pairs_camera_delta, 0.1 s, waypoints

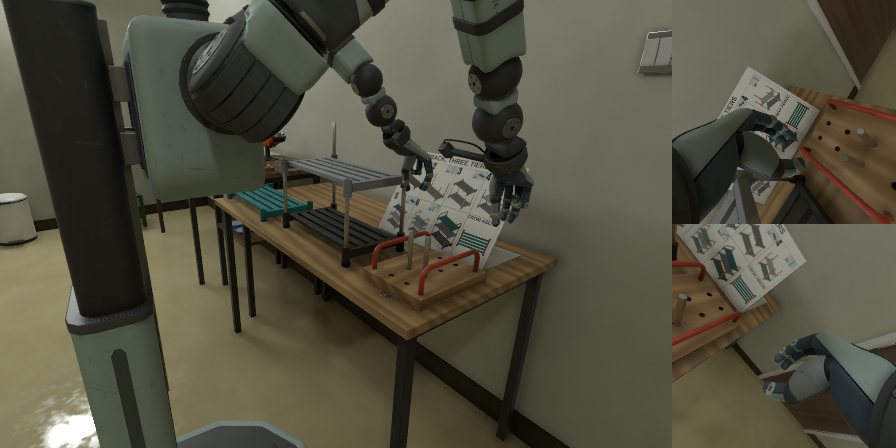R 305 -11 680, -2 94 33, 77 -20 61, 28, tips 12 19 104, 20 60 106, 5 60 105, -8 34 55. L 195 -93 903, -1 94 33, -94 11 -33, 28, tips 12 -18 104, 20 -59 105, 5 -59 105, -8 -34 55. Base. Camera 1147, 1 -94 -33

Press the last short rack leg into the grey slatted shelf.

R: position x=-3 y=+21 z=-7 rotation rx=-0.3 ry=-0.1 rz=+0.1 grip=-1 thumb thumb_x=+0 thumb_y=+0 thumb_z=+0 index index_x=+0 index_y=+0 index_z=+0 middle middle_x=+0 middle_y=+0 middle_z=+0 ring ring_x=+0 ring_y=+0 ring_z=+0 | L: position x=-1 y=+36 z=-7 rotation rx=-0.2 ry=-0.2 rz=-0.1 grip=+1 thumb thumb_x=+0 thumb_y=+1 thumb_z=-1 index index_x=+0 index_y=-1 index_z=+0 middle middle_x=+0 middle_y=+1 middle_z=+0 ring ring_x=+0 ring_y=+0 ring_z=+0 | base forward=+0 left=+0 turn_left=+0.0
